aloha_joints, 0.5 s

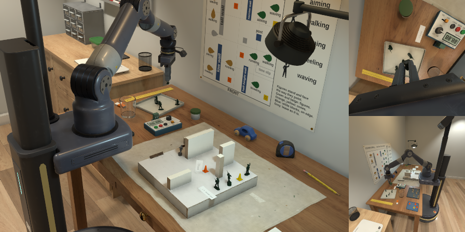R joints -28 62 53 0 66 79, 591 283 179, 0 -1 -100, -78 -63 0, 12. Torso joints 566. Base. Camera -451 -1126 861, 54 71 -45, 80 -60 2
[-0.491, 1.078, 0.919, -0.008, 1.144, 1.387, 0.11, 0.566, 0.000, 0.000, 0.000]

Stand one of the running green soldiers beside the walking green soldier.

[-0.317, 0.826, 1.401, -0.012, 0.923, 1.724, 0.10, 0.566, 0.000, 0.000, 0.000]
